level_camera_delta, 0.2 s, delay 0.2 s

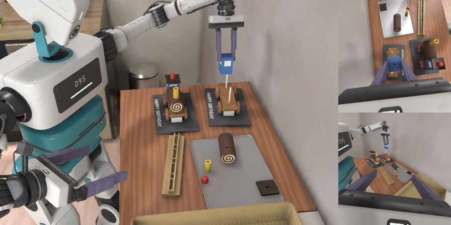R -169 609 610, 63 35 69, 75 -4 -66, 128. L 216 689 1268, 3 94 -35, -99 -1 -11, 44. Base. Camera 929, -1 60 80, 100 2 0

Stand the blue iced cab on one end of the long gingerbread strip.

R500500500 L519507549501514500499 B500500500
